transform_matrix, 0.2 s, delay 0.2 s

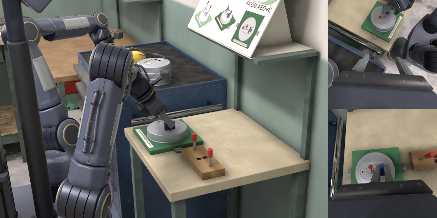R 398 107 66, 57 0 -82, 1 -100 0, 11. L 300 336 149, 20 -46 -87, -91 -41 0, 80. Base. Camera -62 -1206 684, 30 88 -38, 94 -33 -4
right matrix: 0.818 0.008 0.575 0.398 0.007 -1.000 0.004 0.107 0.575 0.001 -0.818 0.066; gripper: 0.011
left matrix: 0.352 -0.914 0.202 0.300 -0.790 -0.406 -0.459 0.336 0.501 0.002 -0.865 0.149; gripper: 0.080
base: 0.000 0.000 0.000

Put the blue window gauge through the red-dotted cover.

right matrix: 0.819 0.008 0.574 0.399 0.007 -1.000 0.004 0.107 0.574 0.001 -0.819 0.066; gripper: 0.028
left matrix: 0.352 -0.914 0.202 0.300 -0.791 -0.406 -0.458 0.336 0.501 0.001 -0.865 0.149
